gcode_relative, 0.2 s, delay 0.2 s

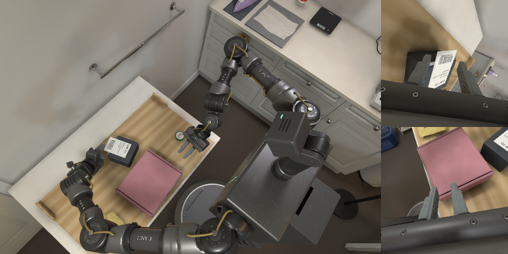R 355 29 1050, 12 70 -71, 99 -16 0, 23. L 670 243 942, 31 -67 -67, 29 -60 74, 49. Base. Camera 200 370 2136, 18 -39 -91, -77 -62 11

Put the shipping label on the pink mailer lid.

T2 G91 G1 X2.7 Y-6.7 Z-7.0
